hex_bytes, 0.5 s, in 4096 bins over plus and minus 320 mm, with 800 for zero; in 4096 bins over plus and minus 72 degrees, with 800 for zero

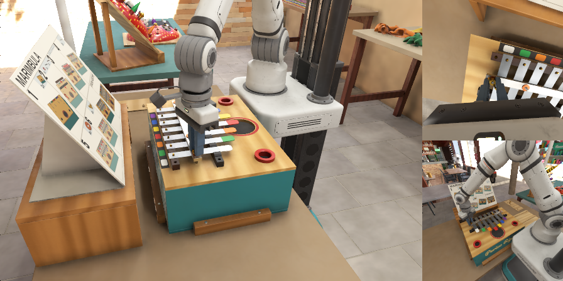R -29 414 622, 0 100 0, -56 0 83, 13. Base. Camera 609, 1 53 85, 100 -1 0

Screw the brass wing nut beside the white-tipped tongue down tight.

8008008007FE7FF7BFFFF800800800
